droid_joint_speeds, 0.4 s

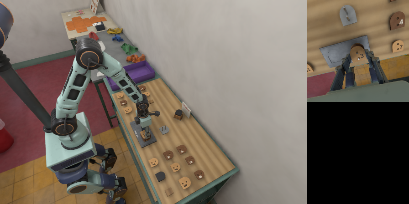R joints 3 30 -5 127 7 24 -14, 400 -50 89, -1 0 -100, 0 -100 0, 54. Torso joints 387. Base. Camera 216 -612 995, 28 62 -73, 90 -44 -3

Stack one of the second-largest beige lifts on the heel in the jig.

[0.03, 0.17, 0.04, -0.02, 0.02, -0.14, -0.02, 0.52, 0.000, 0.000, 0.000, 0.000]
